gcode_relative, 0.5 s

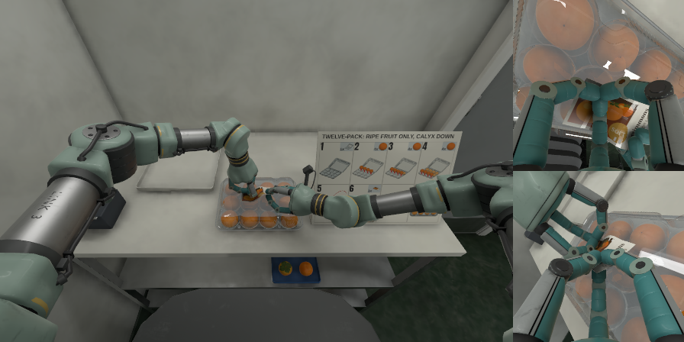R 537 -44 95, 52 79 -33, 12 -45 -89, 1, tips 0 -3 147, 7 7 147, -11 7 145. L 568 28 58, 0 -14 -99, 87 -48 7, 0, tips 0 9 132, 5 -2 132, -7 -2 133. Base. Head 0 45. Camera 107 -1 626, 70 0 -71, 0 -100 0

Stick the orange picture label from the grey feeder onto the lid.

T1 G91 G1 X0.0 Y0.0 Z0.0 A0.0 B0.0 C0.0 S0.0
T2 G91 G1 X-28.5 Y-0.1 Z0.0
